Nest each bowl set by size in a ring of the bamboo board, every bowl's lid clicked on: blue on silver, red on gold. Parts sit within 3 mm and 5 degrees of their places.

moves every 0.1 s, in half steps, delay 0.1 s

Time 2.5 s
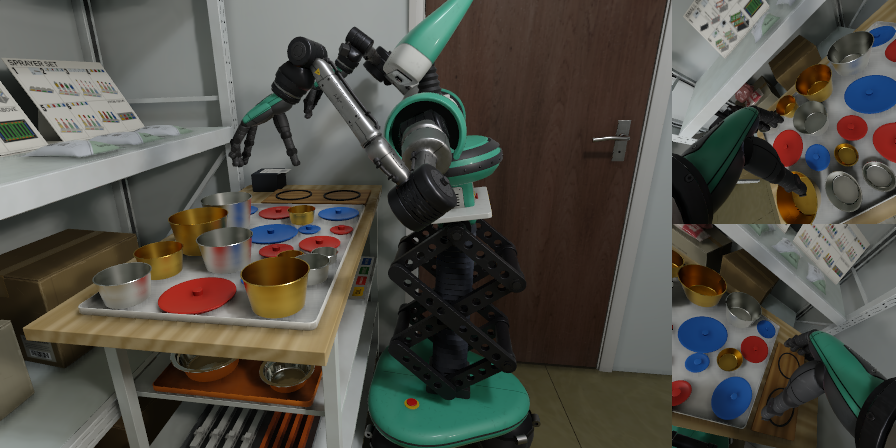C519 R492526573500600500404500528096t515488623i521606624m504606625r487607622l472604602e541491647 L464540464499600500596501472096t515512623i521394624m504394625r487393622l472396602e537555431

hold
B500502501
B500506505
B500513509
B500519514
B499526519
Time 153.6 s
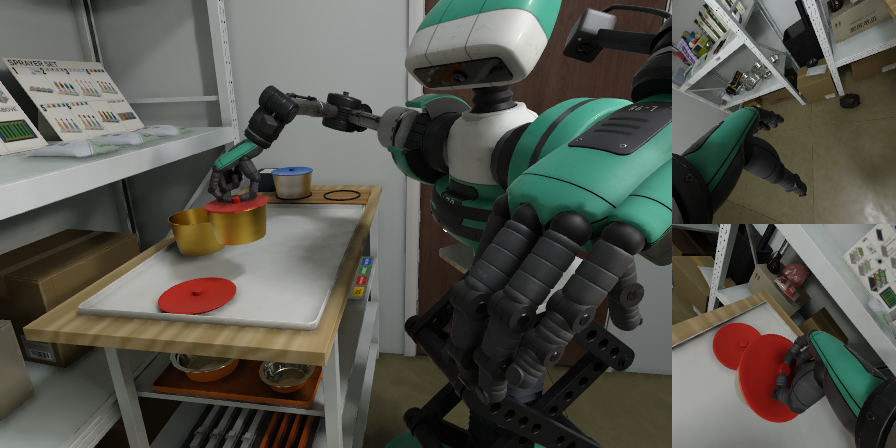C519 R442561465498600500401498490006t518531606i518561608m506545563r490543556l478542551e505525544 L530540305499600500596501529096t515512623i521394624m504394625r487393622l472396602e609555316

R443490575
R443490575500498500500
R441490577500498500500
R442492578
R442494578501498502500
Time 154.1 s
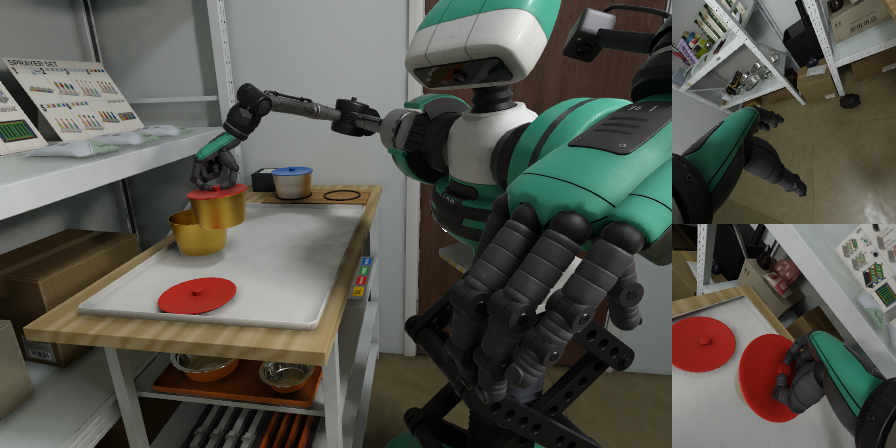C519 R426559485499600500401499488006t518531606i518561608m506545563r490543556l478542551e510529548 L530540305499600500596501529096t515512623i521394624m504394625r487393622l472396602e609555316

R444496577500498500500e508500504
R443496575498498501500e501498502
R443494575e494496499
R446498573501498502500e489500495
R449496567501498502500e487498492
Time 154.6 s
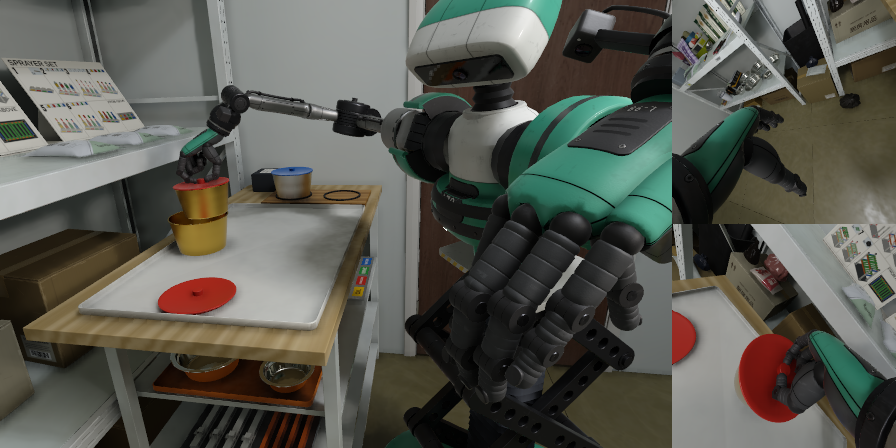C519 R412559505498600500401498486006t518531606i518561608m506545563r490543556l478542551e510529548 L530540305499600499596501529096t515512623i521394624m504394625r487393622l472396602e610554316

R462498550e487498492
R475496534e489496495
R488494518e495496496
Re497498499
R502496499500498500500
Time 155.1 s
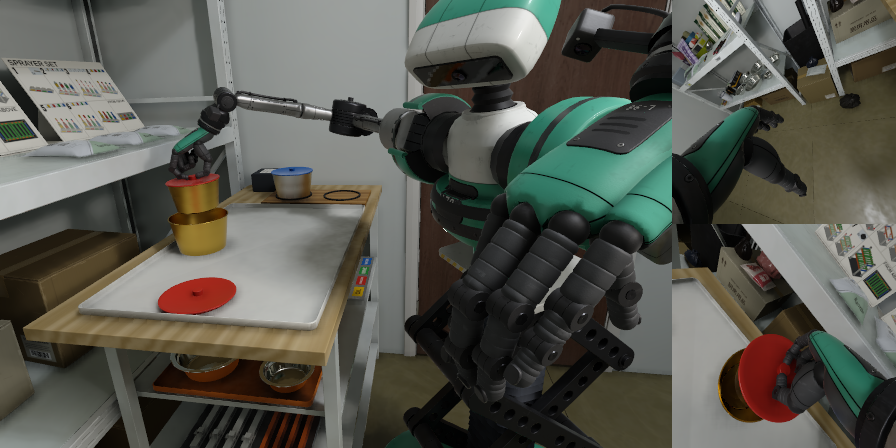C519 R405559513498600500401498485006t518531606i518561608m506545563r490543556l478542551e508528546 L530540305499600499596501529096t515512623i521394624m504394625r487393622l472396602e610554316

hold
R502496499500500500500
hold
hold
hold
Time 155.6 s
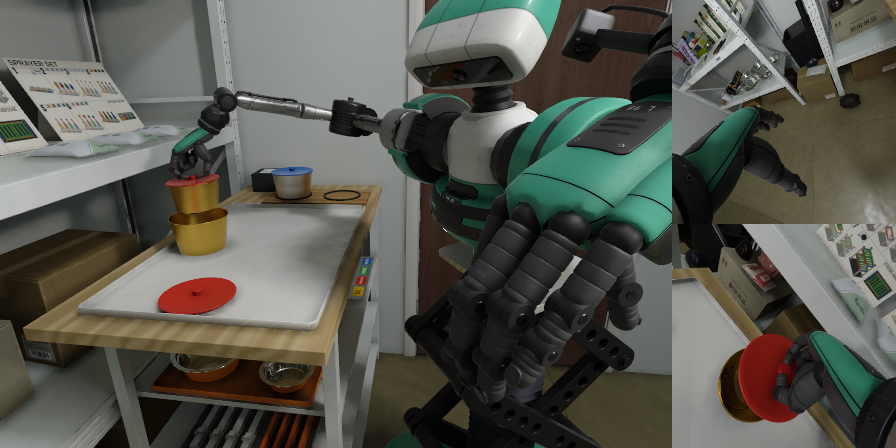C519 R405559513498600500401498485006t518531606i518561608m506545563r490543556l478542551e508528546 L530540305499600499596501529096t515512623i521394624m504394625r487393622l472396602e610554316

hold
hold
R502494499
hold
hold
hold
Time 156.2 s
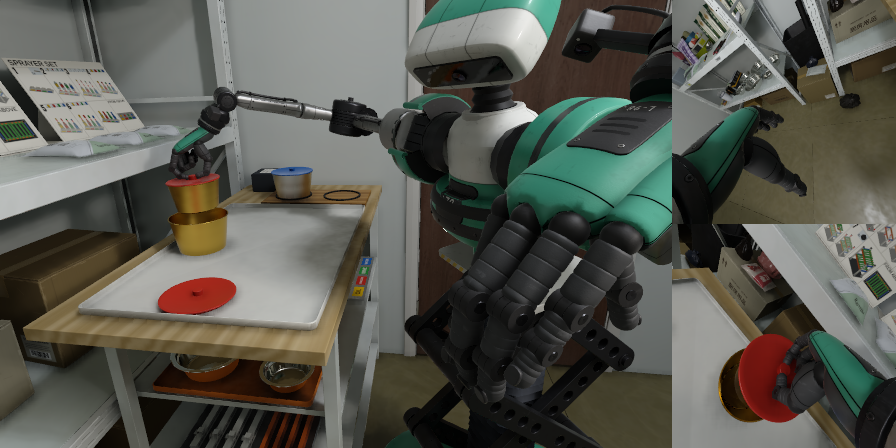C519 R405559513498600500401498485006t518531606i518561608m506545563r490543556l478542551e508528546 L530540305499600499596501529096t515512623i521394624m504394625r487393622l472396602e610554316

R498512501
R497532502
R497558502t500516491i504481488
R500572500
R503574501
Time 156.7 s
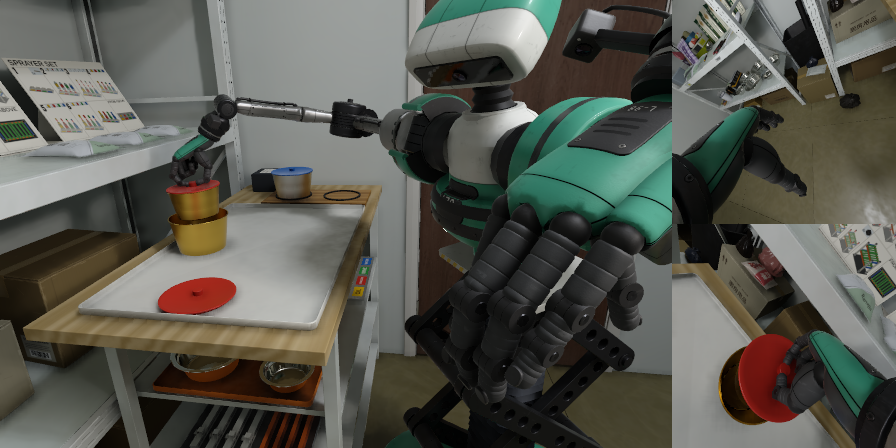C519 R405568513498600500401498485006t518531607i518561608m506545563r490543556l478542551e508531547 L530540305499600500596501529096t515512623i521394624m504394625r487393622l472396602e610554316

R503566501
R502552499
R502542499
R500530500
R501520502
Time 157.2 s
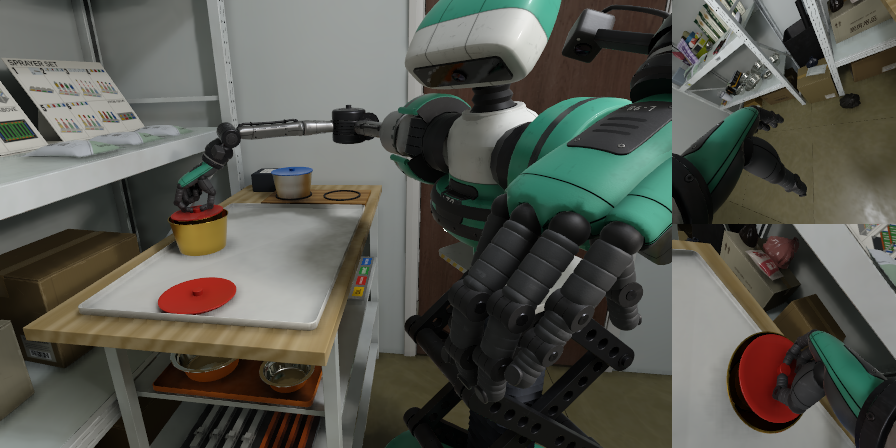C519 R405583513498600500401498485006t517532607i518561609m506545563r490543556l478542551e508534547 L530540305499600500596501529096t515512623i521394624m504394625r487393622l472396602e610554316

R500508500
R502500499
R502496499
hold
hold
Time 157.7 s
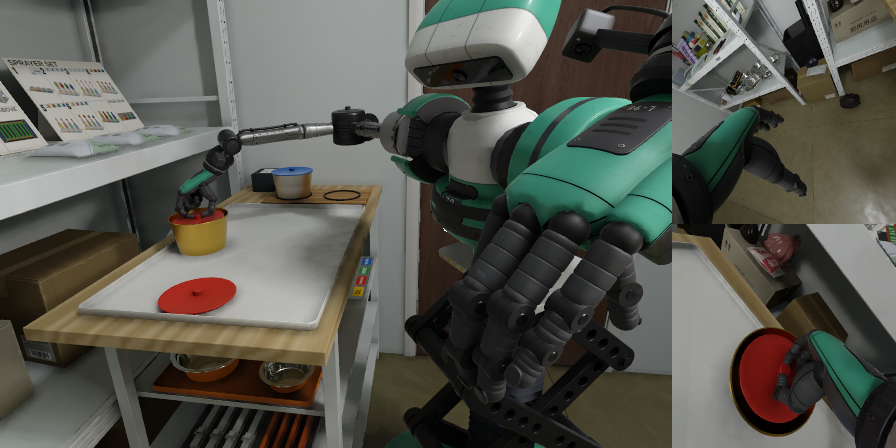C519 R405585513498600500401498485006t517532607i518561609m506545563r490543556l478542551e508534547 L530540305499600500596501529096t515512623i521394624m504394625r487393622l472396602e610554316

hold
hold
R503498501
R504500499
hold
R504500499t501513494i503485491
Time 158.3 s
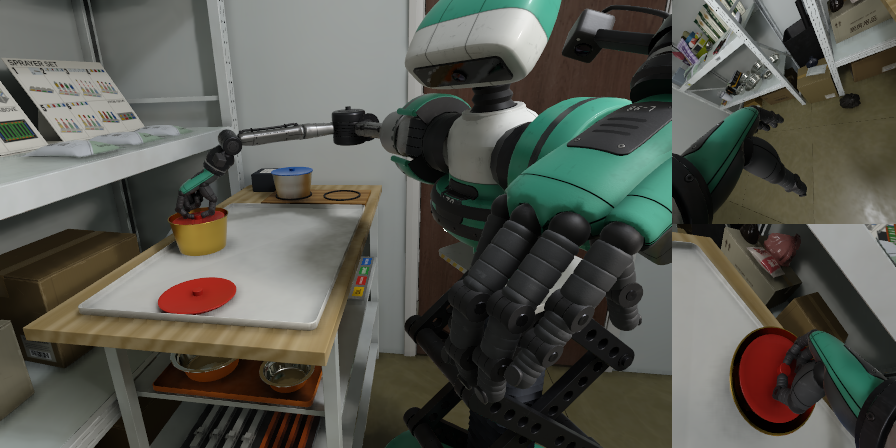C519 R405586513498600500401498485006t517531607i518561609m506545563r490543556l478542551e509535548 L530540305499600500596501529096t515512623i521394624m504394625r487393622l472396602e610554316

R503504501t500504498i501494498
R502508499t500499500i499500500e500494500
Ri498501500
Rt501498499i499502500
Rt500497500i499503500
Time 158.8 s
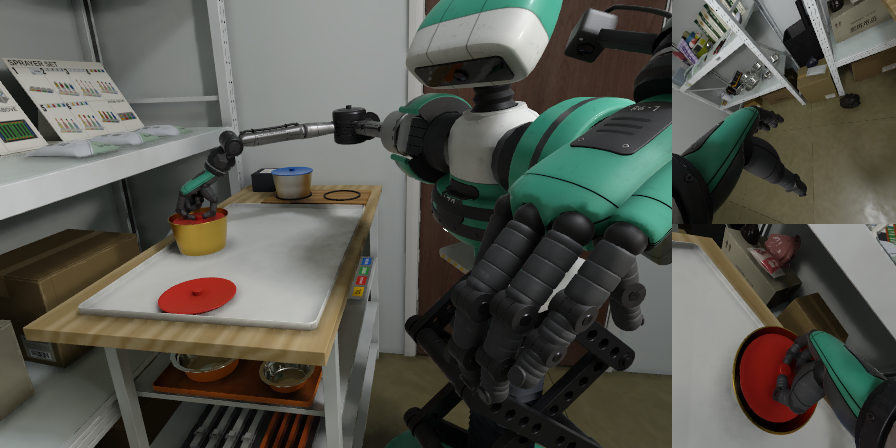C519 R405586513498600500401498485008t517530607i518562608m506545563r490543556l478542551e509534548 L530540304499600500596501529096t515512623i521394624m504394625r487393622l472396602e610554316

R499502503t500494501i499507500m500500502r500499501l500499501
R501492502t500494501i499508500m500499506r500499502
R501476502t500495500i499507500r500498506l500499504
R500454500t500499499i500502500m500500506r500499504l501497504
R500440500t500502499i500499500m500500505l501498505
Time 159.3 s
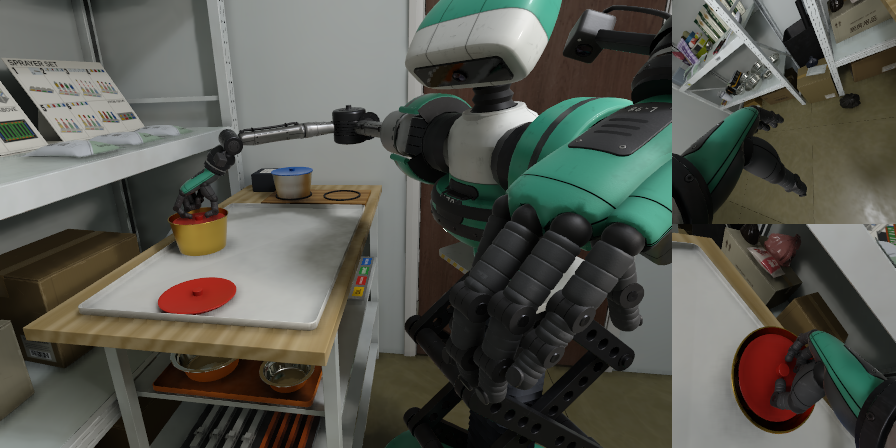C519 R405583513498600500401498485019t517523607i517570608m506544569r490541560l478541554e509533548 L530540305499600500596501529096t515512623i521394624m504394625r487393622l472396602e610554316

R500444500i500498500m500500504r501499503l501499504
R500460500t500502500m500500503
R500480500r500499503
R500492500l500500501
Rr500500502
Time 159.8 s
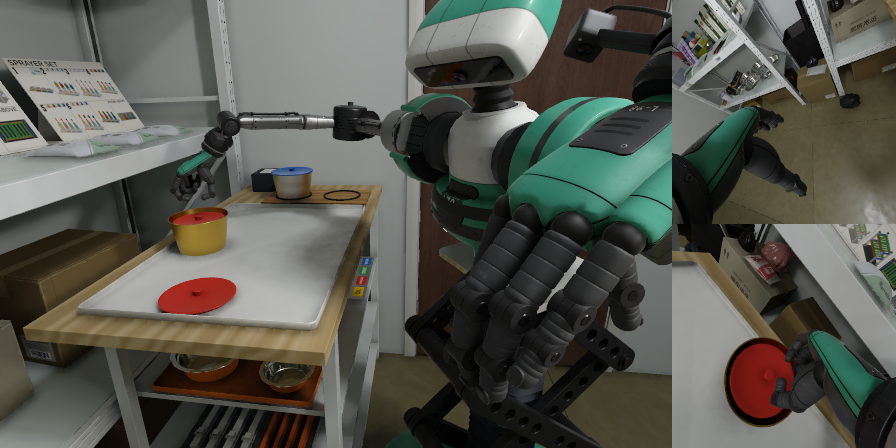C519 R405573513498600500401498485015t517526607i517568608m506544574r490539564l479539558e509532548 L530540304499600500596501529096t515512623i521394624m504394625r487393622l472396602e610554316

hold
Rr500501501
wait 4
R500500500
hold
hold
R508500476
R514500449
